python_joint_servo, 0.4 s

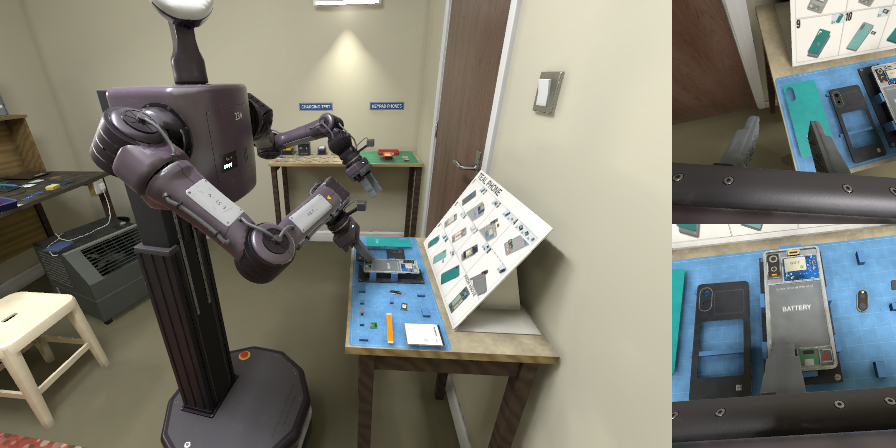R joints 49 2 -79 90 -64 -77 -43, 446 131 47, 61 10 -78, 16 -99 -1, 0. L joints -35 55 43 130 -68 -24 -93, 431 376 167, 63 -9 -77, -14 -99 0, 50. Torso joints 731. Base. Camera 559 -687 535, -23 88 -42, 97 24 -2
right.servo_j([0.849, 0.033, -1.377, 1.569, -1.122, -1.340, -0.755])
right.gripper.move(0.000)
left.servo_j([-0.604, 0.961, 0.744, 2.277, -1.188, -0.417, -1.619])
left.gripper.move(0.050)
torso.move(0.731)
base.move(0.000, 0.000, 0.000)

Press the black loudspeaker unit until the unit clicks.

right.servo_j([0.824, 0.022, -1.325, 1.561, -1.178, -1.348, -0.759])
left.servo_j([-0.602, 0.965, 0.746, 2.277, -1.192, -0.414, -1.614])
torso.move(0.730)
